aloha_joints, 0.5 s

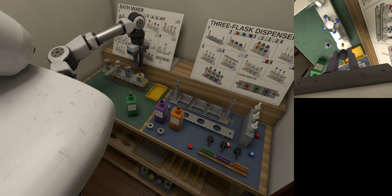R joints -48 104 80 83 78 101 75, 800 51 179, 1 -1 -100, 93 -38 1, 24. Torso joints 604. Camera 97 -315 676, 66 30 -69, 40 -91 -1
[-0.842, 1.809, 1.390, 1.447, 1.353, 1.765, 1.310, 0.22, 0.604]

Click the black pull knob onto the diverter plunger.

[-0.843, 1.801, 1.398, 1.453, 1.355, 1.762, 1.306, 0.12, 0.604]
